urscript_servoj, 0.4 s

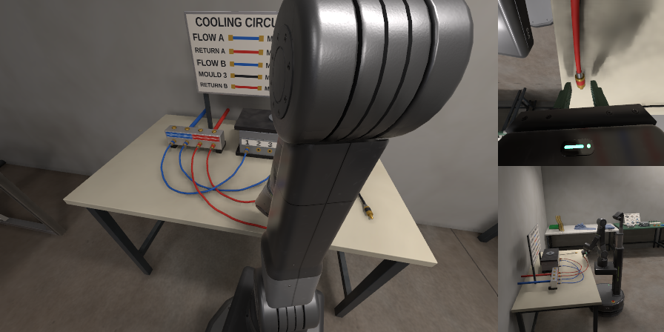R joints -24 10 138 -44 45 131, 307 -60 32, 16 -47 -87, 94 33 -1, 36. Torso joints 320. Base. Camera -89 27 571, 73 24 -64, 32 -95 0
servoj([-0.4275, 0.1684, 2.4094, -0.7729, 0.7915, 2.2798])
rq_move(171)
set_torso([0.320])
set_base([0.000, 0.000, 0.0000])

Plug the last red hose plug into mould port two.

servoj([-0.3945, 0.2205, 2.4399, -0.8565, 0.7198, 2.3528])
set_base([0.000, 0.000, -0.0001])
